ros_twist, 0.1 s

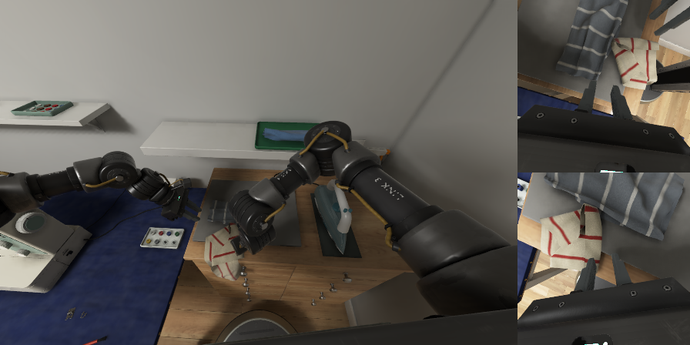R 393 16 920, 32 17 -93, 48 -88 1, 30. L 494 193 960, 0 -49 -87, -100 2 -1, 28. Base. Head -5 45. Camera 131 -6 1525, 70 -6 -71, -9 -100 0

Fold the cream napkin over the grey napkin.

right_twist: {linear: {x: -0.027, y: 0.034, z: -0.025}, angular: {x: 0.01, y: 0.03, z: -0.23}}
right_gripper: {position: 0.030}
left_twist: {linear: {x: 0.000, y: 0.000, z: 0.000}, angular: {x: 0.00, y: 0.00, z: 0.00}}
left_gripper: {position: 0.028}
cmd_vel: {linear: {x: 0.000, y: 0.000}, angular: {z: 0.00}}
head: {pan: 0.00, tilt: 0.00}
